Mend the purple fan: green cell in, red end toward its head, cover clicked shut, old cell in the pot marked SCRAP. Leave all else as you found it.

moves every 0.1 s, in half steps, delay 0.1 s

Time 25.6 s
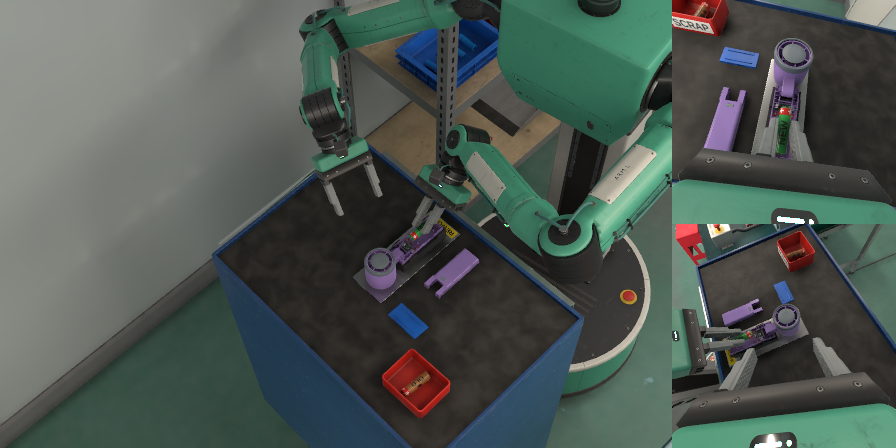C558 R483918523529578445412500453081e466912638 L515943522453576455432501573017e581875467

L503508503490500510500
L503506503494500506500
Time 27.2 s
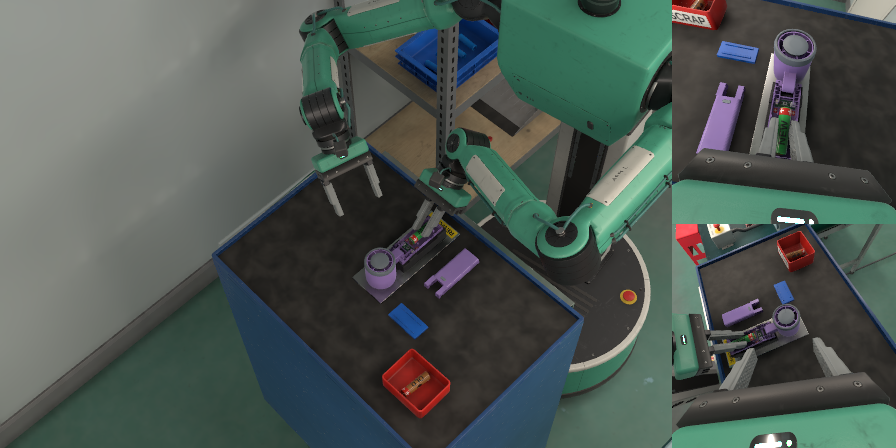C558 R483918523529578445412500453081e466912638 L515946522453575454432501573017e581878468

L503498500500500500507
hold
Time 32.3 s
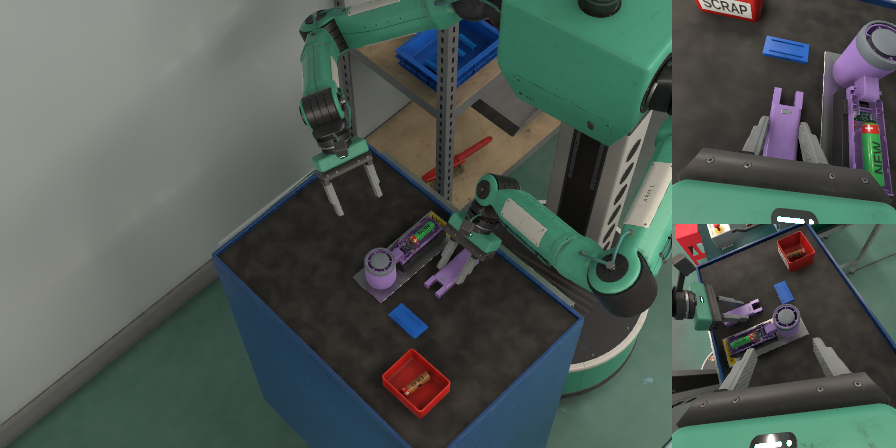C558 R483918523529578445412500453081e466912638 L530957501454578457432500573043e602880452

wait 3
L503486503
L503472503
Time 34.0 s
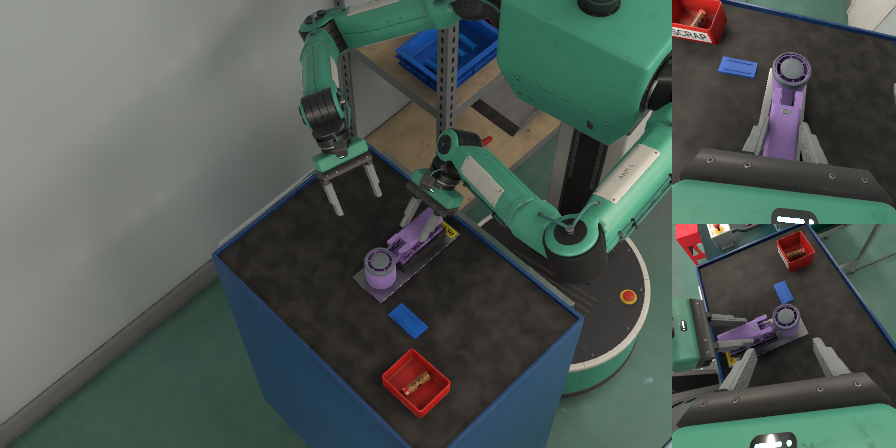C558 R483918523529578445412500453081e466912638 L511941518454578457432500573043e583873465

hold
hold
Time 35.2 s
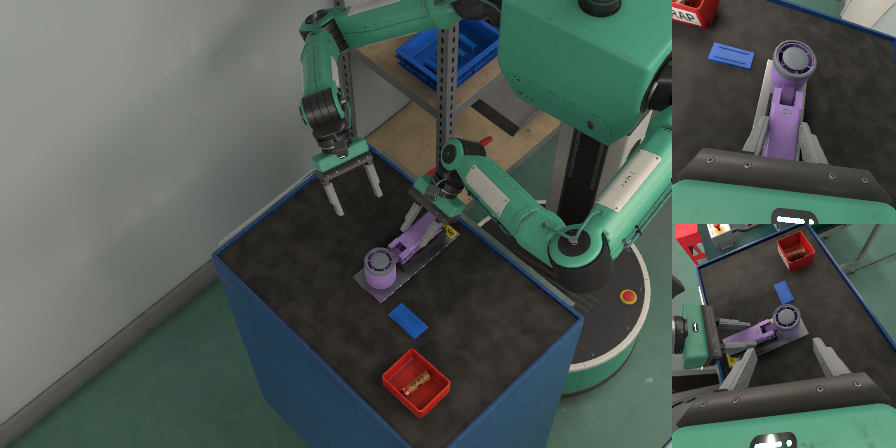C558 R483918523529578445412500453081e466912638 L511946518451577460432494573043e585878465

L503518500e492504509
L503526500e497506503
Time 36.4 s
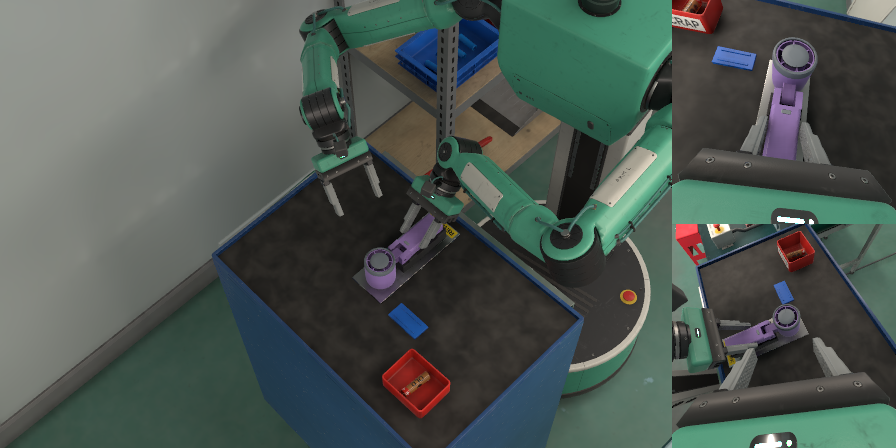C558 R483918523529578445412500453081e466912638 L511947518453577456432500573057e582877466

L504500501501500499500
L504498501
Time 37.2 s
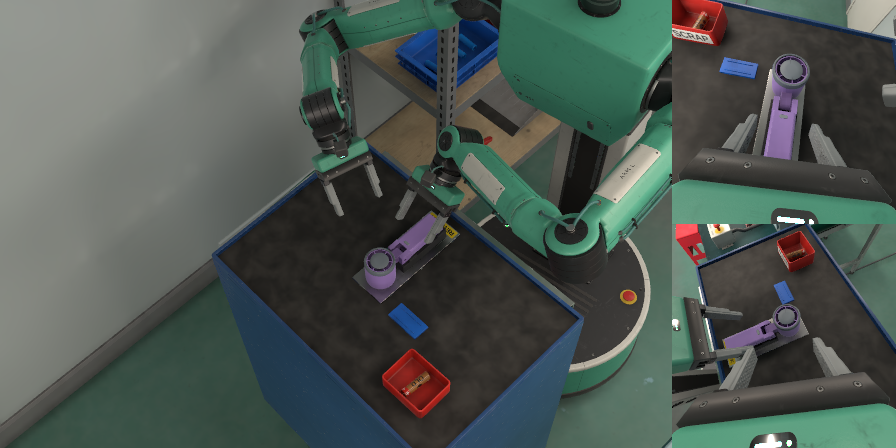C558 R483918523529578445412500453081e466912638 L512936519454578457432500573075e583872465

L526422523
L531436528
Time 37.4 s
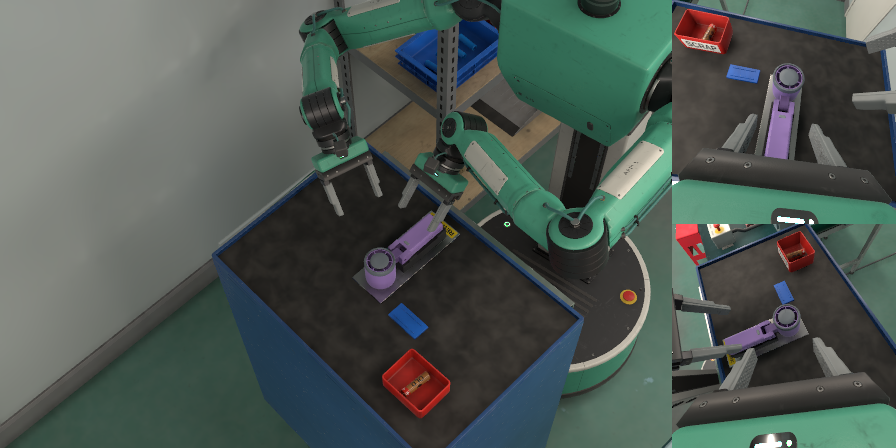C558 R483918523529578445412500453081e466912638 L514927521454578457432500573075e583867465

L528460525
L520480517
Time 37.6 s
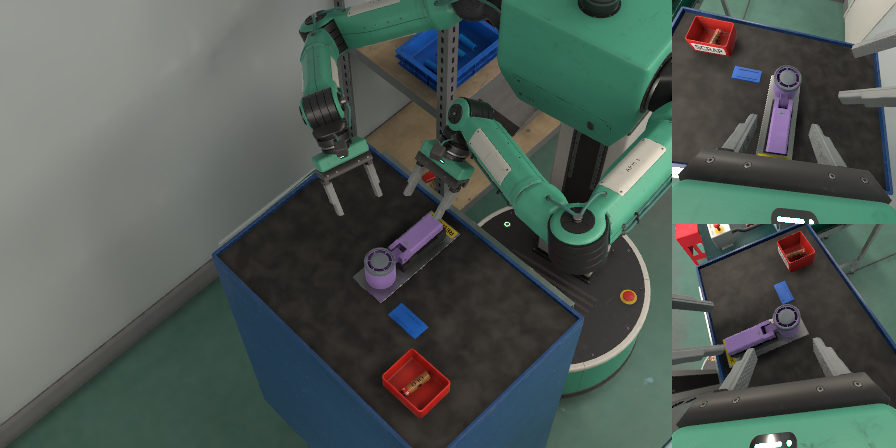C558 R483918523529578445412500453081e466912638 L517921524454577457432500573075e583863465

L513494507
hold
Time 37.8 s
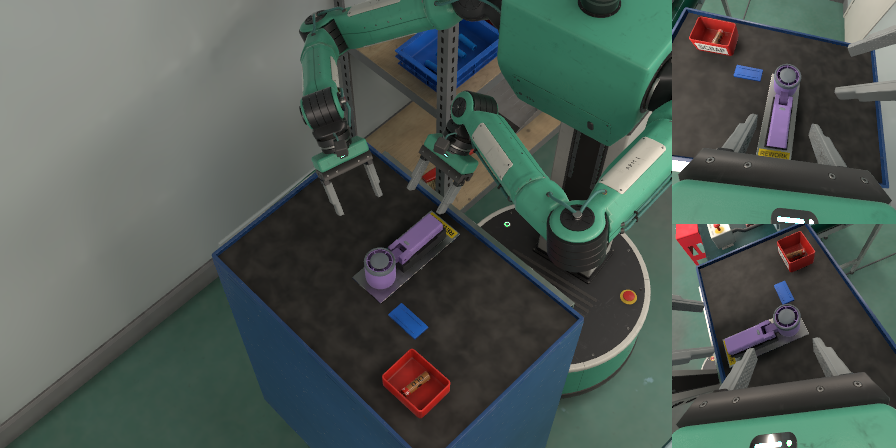C558 R483918523529578445412500453081e466912638 L518920525454578457432500573075e582862466

L503498500
hold
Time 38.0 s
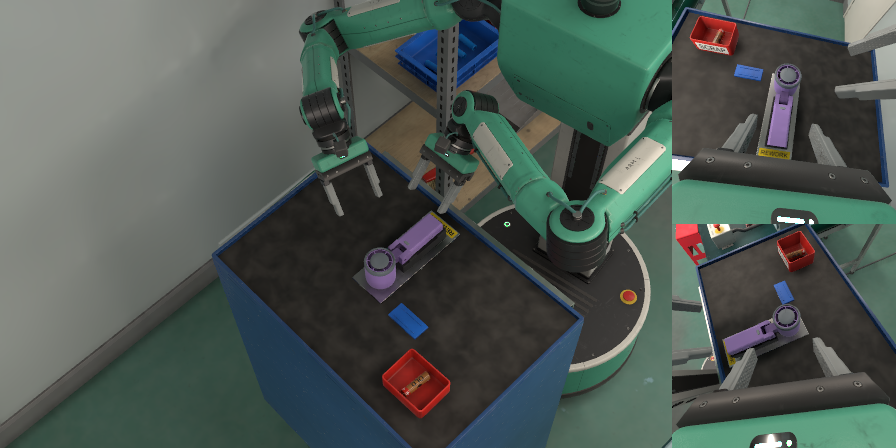C558 R483918523529578445412500453081e466912638 L519920525454578457432500573075e582862466

hold
hold
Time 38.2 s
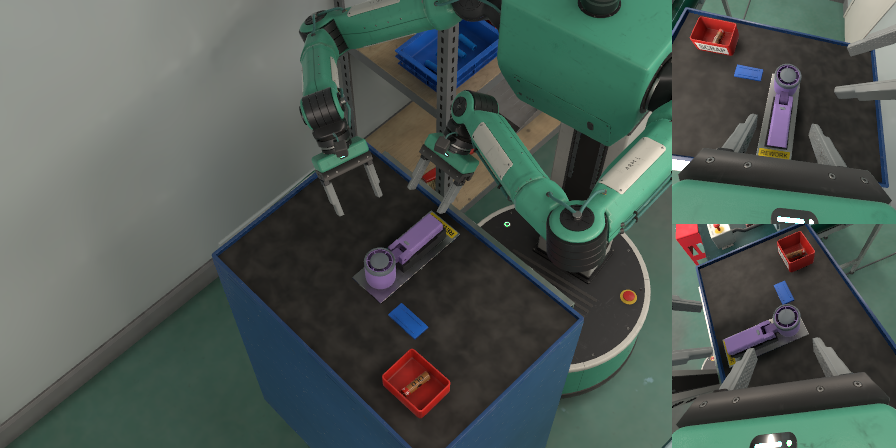C558 R483918523529578445412500453081e466912638 L519919525454578457432500573075e582862466

hold
hold
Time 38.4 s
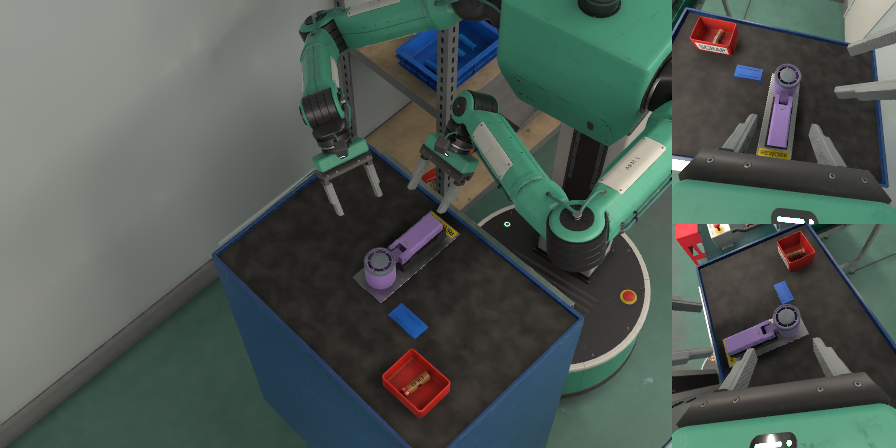C558 R483918523529578445412500453081e466912638 L519919525454578457432500573075e582862466

hold
hold
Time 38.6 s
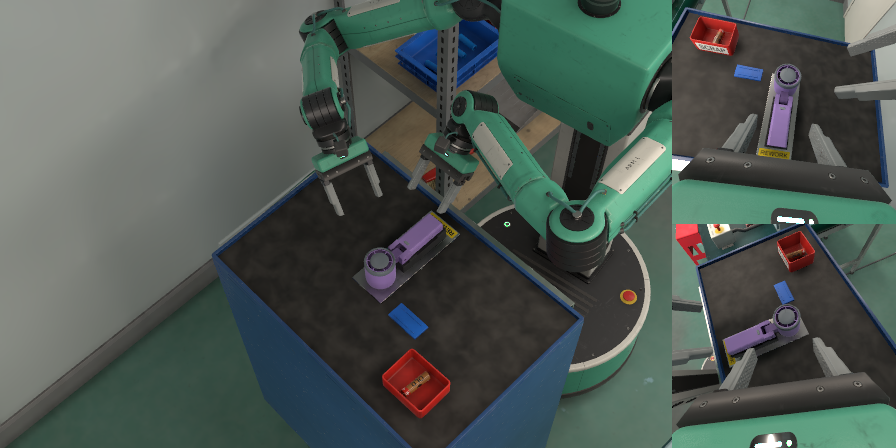C558 R483918523529578445412500453081e466912638 L519919525454578457432500573075e582862466

done
